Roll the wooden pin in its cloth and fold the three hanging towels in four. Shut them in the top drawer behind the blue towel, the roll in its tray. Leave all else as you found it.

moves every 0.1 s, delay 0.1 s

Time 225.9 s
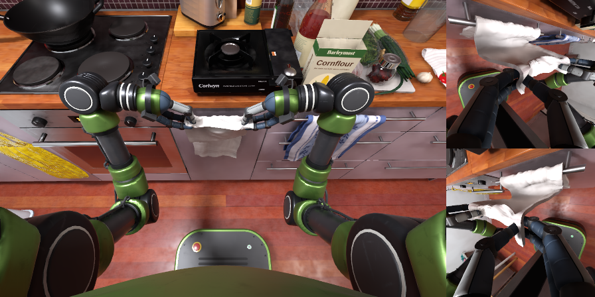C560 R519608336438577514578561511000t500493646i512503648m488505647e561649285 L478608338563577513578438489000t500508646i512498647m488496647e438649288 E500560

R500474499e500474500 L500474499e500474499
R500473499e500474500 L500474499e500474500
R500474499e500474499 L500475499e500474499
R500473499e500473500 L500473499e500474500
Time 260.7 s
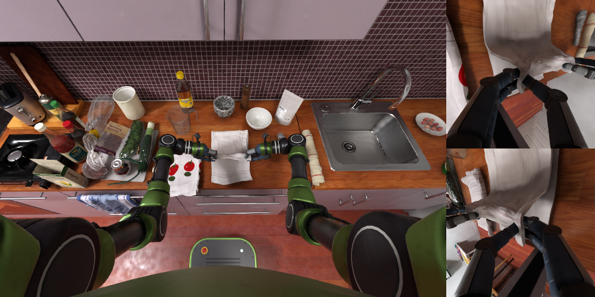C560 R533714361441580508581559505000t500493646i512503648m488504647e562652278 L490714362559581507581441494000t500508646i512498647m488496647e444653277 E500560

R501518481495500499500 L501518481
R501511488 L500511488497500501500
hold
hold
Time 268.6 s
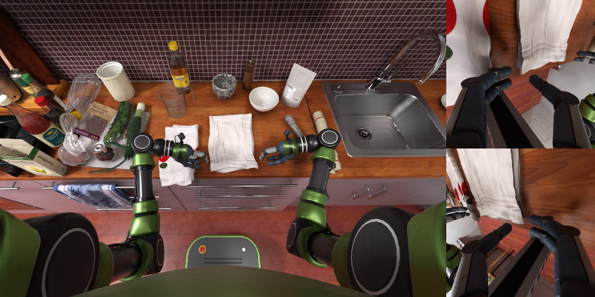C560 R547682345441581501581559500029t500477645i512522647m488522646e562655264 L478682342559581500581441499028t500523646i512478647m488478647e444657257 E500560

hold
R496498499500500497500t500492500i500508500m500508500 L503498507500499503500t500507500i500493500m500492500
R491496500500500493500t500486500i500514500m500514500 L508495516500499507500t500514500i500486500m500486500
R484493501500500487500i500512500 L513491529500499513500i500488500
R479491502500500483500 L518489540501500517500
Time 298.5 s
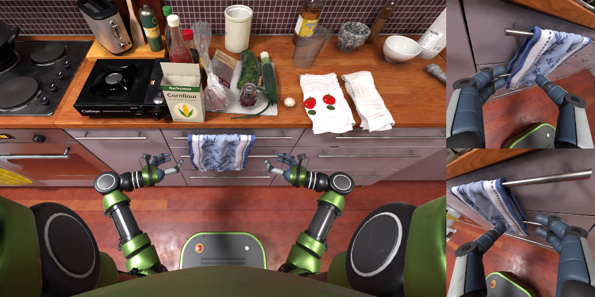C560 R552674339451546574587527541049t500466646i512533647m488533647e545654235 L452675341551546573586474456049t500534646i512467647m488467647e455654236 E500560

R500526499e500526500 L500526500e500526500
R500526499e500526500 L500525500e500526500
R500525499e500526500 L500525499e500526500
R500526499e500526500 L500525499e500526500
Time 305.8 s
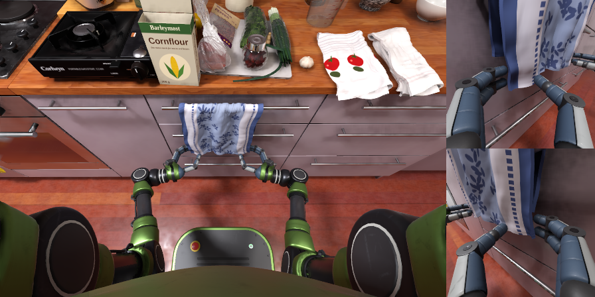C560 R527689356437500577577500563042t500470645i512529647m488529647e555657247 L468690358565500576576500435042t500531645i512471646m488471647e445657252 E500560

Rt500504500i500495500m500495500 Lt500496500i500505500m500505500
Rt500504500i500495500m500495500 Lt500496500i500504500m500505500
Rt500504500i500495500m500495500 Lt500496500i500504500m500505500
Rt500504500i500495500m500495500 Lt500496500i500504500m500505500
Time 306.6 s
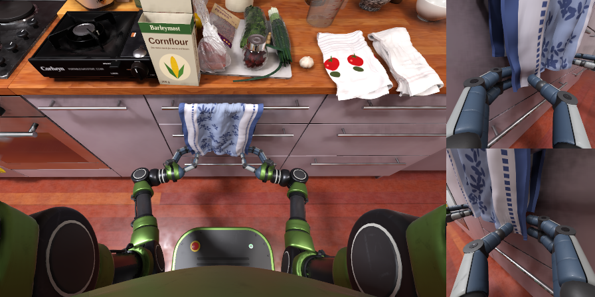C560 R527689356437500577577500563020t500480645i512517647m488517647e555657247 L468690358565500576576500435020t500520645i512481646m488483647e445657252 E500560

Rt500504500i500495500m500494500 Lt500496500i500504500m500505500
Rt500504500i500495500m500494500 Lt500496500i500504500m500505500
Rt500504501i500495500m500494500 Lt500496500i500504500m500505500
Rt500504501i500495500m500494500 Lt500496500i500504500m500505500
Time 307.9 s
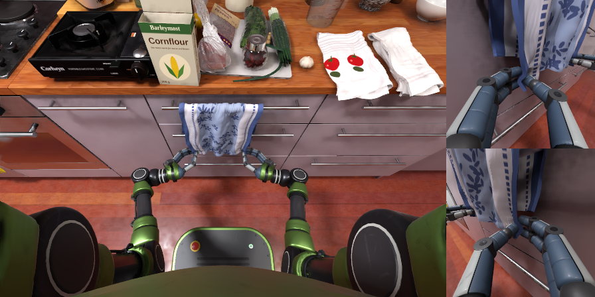C560 R527689356437500577577500563000t500491646i512504647m488503648e555657247 L468690358565500576576500435000t500510647i512494648m488495648e445657252 E500560

Lt500472484i500521488m500523487
Lt500471483i500522488m500524486
hold
Lt500473484m500523487
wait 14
R500496495497500500500 L500495495497500500500
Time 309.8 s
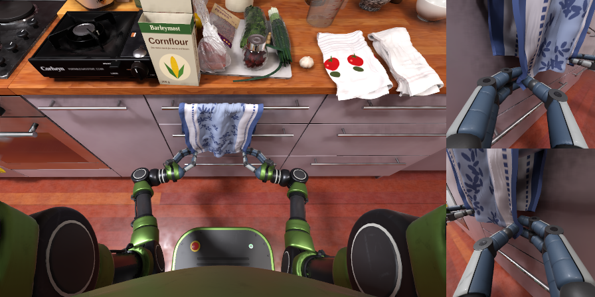C560 R527689356437500577577500563000t500492646i512504647m488503648e555657247 L468690358565500576576500435000t500508646i512495647m488497647e445657252 E500560

R500491491493500500500 L500490489493500500500
R501485483488500500500 L500483482488500500500
R501479479484500500500 L500477477484500500500
R501475477481501500500 L500472476482500500500
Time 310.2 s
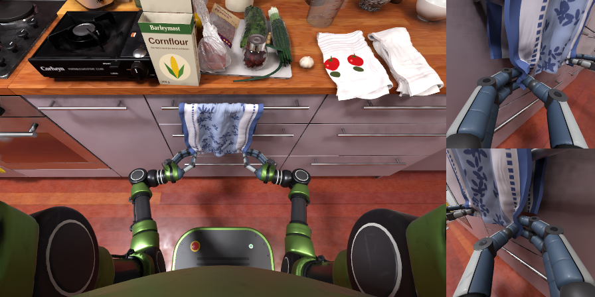C560 R528686352437507577577506563000t500492646i512504647m488503648e554657243 L468687354565507575576494435000t500508646i512495647m488497647e446657247 E500560

R501472479480501500500 L500470477481500500500
R501470483480500500500 L501468481480499500500
R501467486480500500500 L501466485480499501500
R501465489480500500500 L501464488480499501500
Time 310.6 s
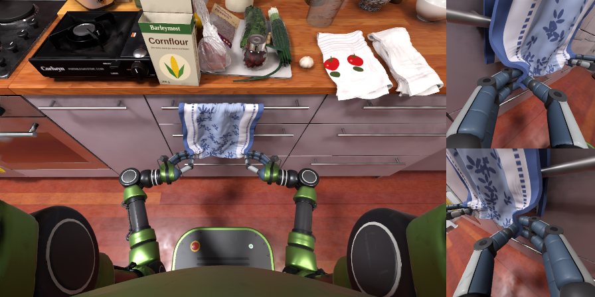C560 R528676345437527573578522559000t500492646i512504647m488503648e550655234 L468676346565527571576478439000t500508646i512496647m488497647e450656237 E500560

R501463490480501500500 L501463490480499500500
R501463491480501500500 L501463491480499500500
R501463491480501500500 L501463491480499500500
R501463491480501500500 L501463491480499500500
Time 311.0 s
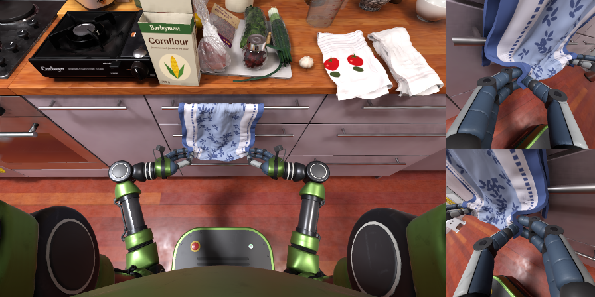C560 R528664342438544565579535551000t500492646i512504647m488503648e550655233 L468664343563544564577466447000t500508646i512496647m488497647e450656237 E500560

R502463492480501500500 L501463491480499500500
R502463492480501500500 L501463492480499500500
R501463493480500500500 L501463493480500500500
R501462494480500500500 L501461494480500500500
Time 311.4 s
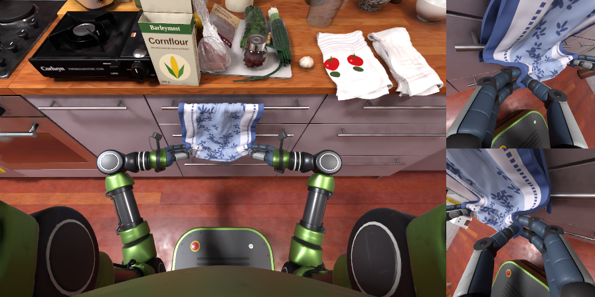C560 R529652340439558554579546541000t500492646i512504647m488503648e552656239 L468652340562558552578455457000t500508646i512496647m488497647e448656242 E500560

R501459494481500500500 L500459495481500500500
R502456495482500500500 L501456496482499500500
R502453496483500500500 L501453496483499500500
R501452498484500500500 L501451497484500500500
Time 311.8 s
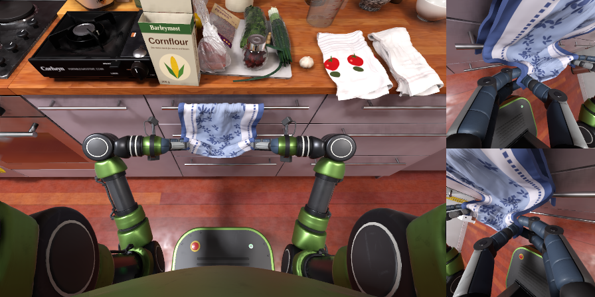C560 R529638338439568541579553530000t500492646i512504647m488503648e556657252 L469638339562568539579447468000t500507645i512496647m488497647e444657255 E500560

R501451499484500500500 L501451499484500500500
R501450500484500500500 L501451500484500500500
R502451500484500500500 L501452500485500500500
R501458500487500500500 L501458499487500499500
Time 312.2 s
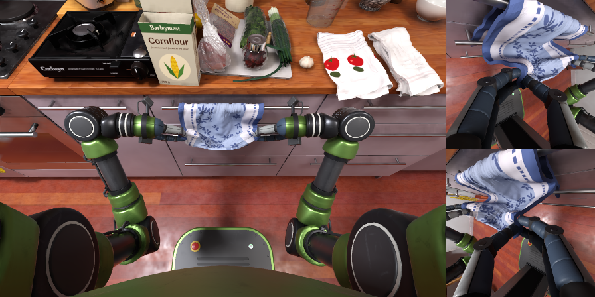C560 R530623338439574529579557521000t500492646i512504647m488503648e560655265 L469623338561574527579443477000t500507645i512496647m488497647e439655268 E500560

R501468499490500500500 L501468499490500499500
R501480499494500500500 L500480499493500499500
L500490499
R500496499
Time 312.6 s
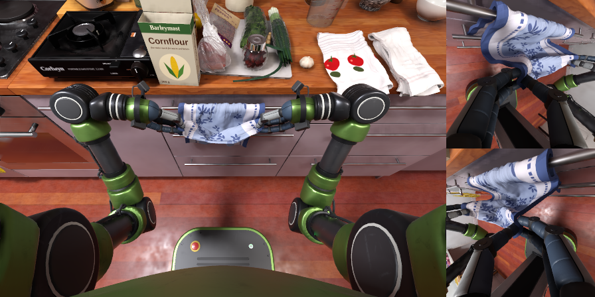C560 R530613337439577520579559514000t500492646i512504647m488503648e565651280 L469613338562577518579440484000t500507645i512496647m488497647e435651282 E500560

hold
R500499499500500501500
hold
hold
R500500499
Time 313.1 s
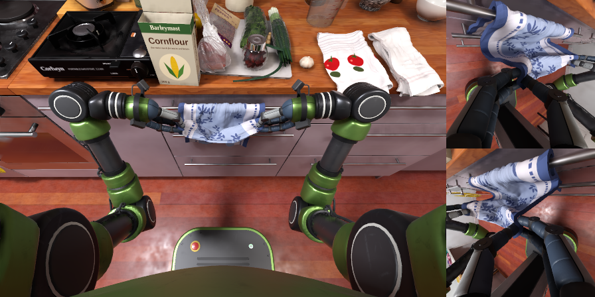C560 R530613337439576520579560514000t500492646i512504647m488503648e565651280 L469613338562576518579440484000t500507645i512496647m488497647e435651283 E500560

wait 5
R500499499 L500499499
R500496499 L500496499
R500493499e500493501 L500493499e500493501
R500488499e500488501 L500489499e500488500
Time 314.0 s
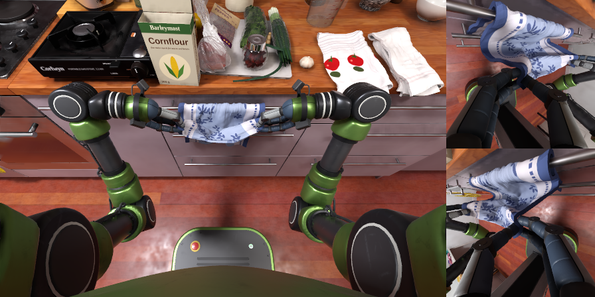C560 R530612337438576520579560514000t500492646i512504647m488503648e565651281 L469612338562576518579440484000t500507645i512496647m488497647e435650283 E500560

R500484499e500483499 L500485499e501484499
R500481499e500480500 L500481499e500480499
R500477499e500477500 L500477499e500477500
R500473499e500474502 L500473499e500474502
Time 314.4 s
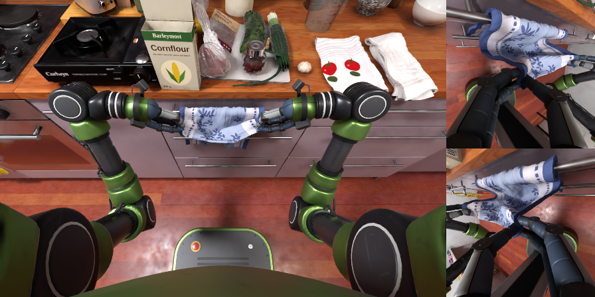C560 R530612337438576520579560514000t500492646i512504647m488503648e565652281 L469613338562576518579440484000t500507645i512496647m488497647e435652283 E500560

R500470499e501472504 L500469499e499472504
R500467499e501471506 L500467499e498471506
R500470499e501472504 L500469499e499472504
R500472499e500473502 L500473499e500473501
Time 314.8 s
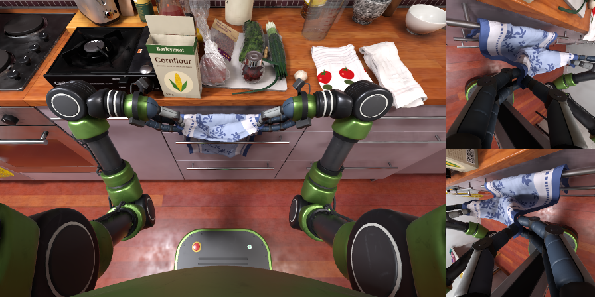C560 R530611337438576520579560514000t500492646i512504647m488503648e565652282 L469611338562576518579440484000t500507645i512496647m488497647e435651284 E500560

R500473499e500473501 L500473499e500474501
R500474499e500474500 L500474499e500474500
R500474499e500474500 L500474499e500474500
R500474499e500474501 L500473499e500474500
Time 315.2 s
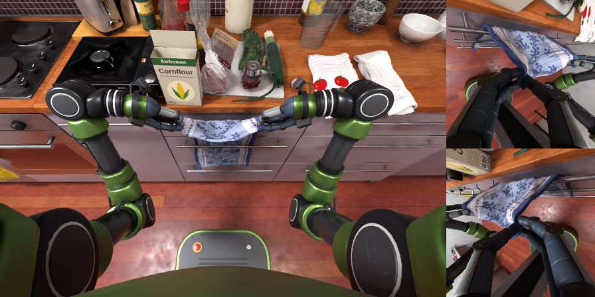C560 R530611337438576520579560514000t500492646i512504647m488503648e565650282 L469611338562576518579440484000t500507645i512496647m488497647e435650284 E500560

R500474499e500474501 L500474499e500474500
R500474499e500474500 L500474499e500474500
R500473499e500473501 L500474499e500474500
R500473499e500473500 L500474499e500474500
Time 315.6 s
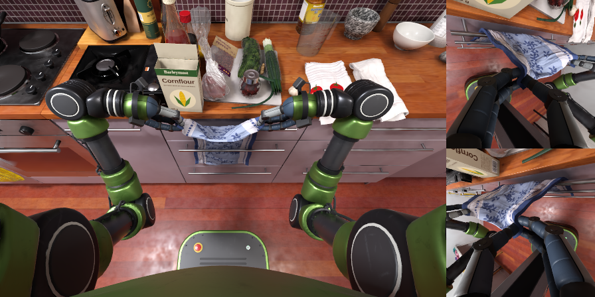C560 R530611337438576520579560514000t500492646i512504647m488503648e565651282 L469611338562576518579440484000t500507645i512496647m488497647e435651284 E500560

R501474499e500473500 L500474499e500474500
R501474499e500474500 L500474499e500474500
R500475499e500474500 L500474499e500474500
R500474499e500474500 L500474499e500474500
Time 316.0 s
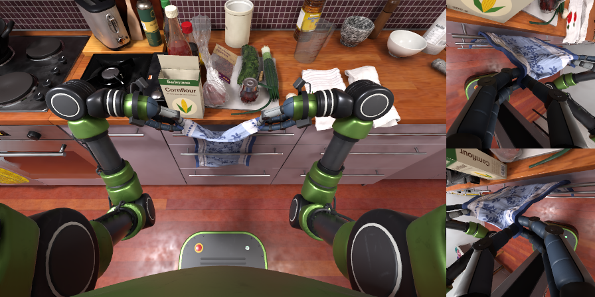C560 R530611337438576520579560514000t500492646i512504647m488503648e565651282 L469611338562576518579440484000t500507645i512496647m488497647e435651284 E500560

R500472499e500473502 L500472499e500473501
R500472499e500473501 L500472499e500473501
R500473499e500473501 L500472499e500473501
R500474499e500474500 L500474499e500474500
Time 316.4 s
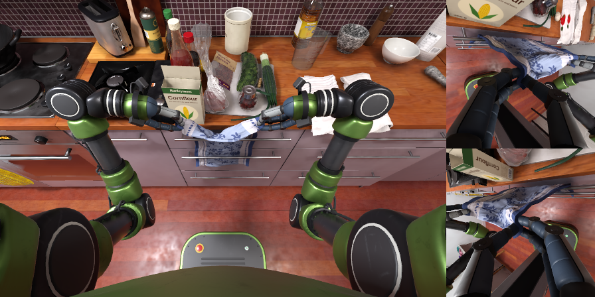C560 R530611337438576520579560514000t500492646i512504647m488503648e565651282 L469611338562576518579440484000t500507645i512496647m488497647e435651284 E500560

R500474498e500474500 L500474499e500474500
R500474498e500474500 L500474498e500474499
R500473499e500473501 L500473498e500473501
R500473499e500473501 L500473498e500474500
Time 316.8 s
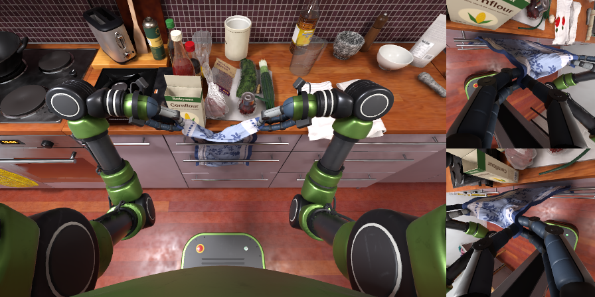C560 R530611337438576520579560514000t500492646i512504647m488503648e565651282 L469611338562576518579440484000t500507645i512496647m488497647e435651284 E500560

R500474499e500473501 L500474499e500474500
R500473499e500474501 L500473499e500474501
R500474499e500474500 L500474499e500474500
R500473499e500473501 L500473499e500474501
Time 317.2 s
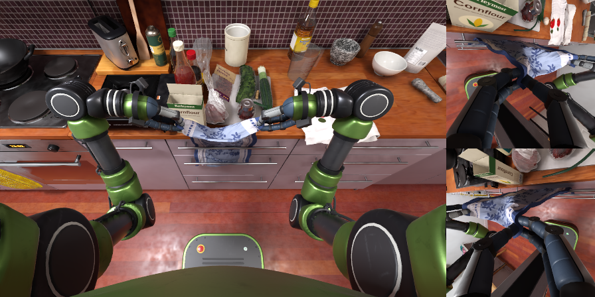C560 R530611337438576520579560514000t500492646i512504647m488503648e565651282 L469611338562576518579440484000t500507645i512496647m488497647e435651284 E500560

R500473498e500473501 L500473499e500474500
R500473498e500473501 L500473499e500474500
R500474499e500474500 L500474499e500474500
R500474499e500474501 L500474499e500474500
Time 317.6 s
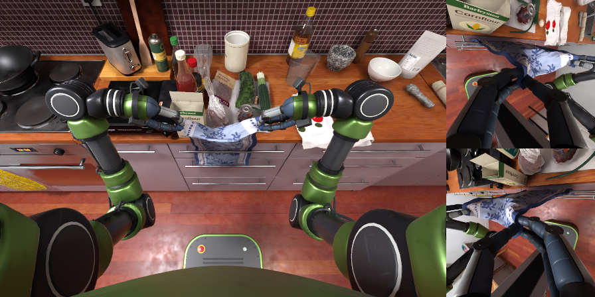C560 R530611337438576520579560514000t500492646i512504647m488503648e565650282 L469611338562576518579440484000t500507645i512496647m488497647e435650284 E500560

R500475499e500474500 L500475499e500474500
R500473499e500474501 L500474499e500474501
R500474499e500474500 L500474498e500474500
R501474498e500474501 L500473498e500474500
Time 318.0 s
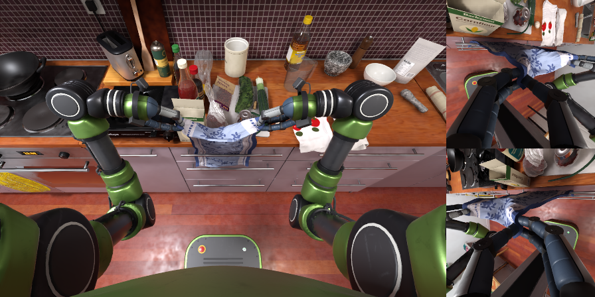C560 R530611337438576520579560514000t500492646i512504647m488503648e565651282 L469611338562576518579440484000t500507645i512496647m488497647e435651284 E500560

R501474498e500474501 L500473498e500474501
R500474498e500474500 L500474499e500474500
R500477499e499475498 L500477499e501475497
R500480499e498476495 L500481499e502477495
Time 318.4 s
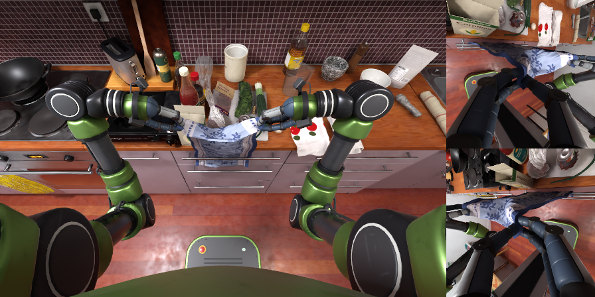C560 R530611337438576520579560514000t500492646i512504647m488503648e565651282 L469611338562576518579440484000t500507645i512496647m488497647e435651284 E500560

R500485499e499481496 L500485499e502482496
R500489499e499487498 L500489499e501487498
L500493499
R500496499
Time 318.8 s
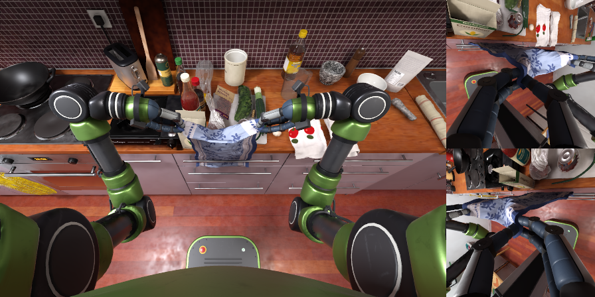C560 R530613337438576520579560514000t500492646i512504647m488503648e565651280 L469613338562576518579440484000t500507645i512496647m488497647e435651282 E500560

hold
hold
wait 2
L500499498
hold
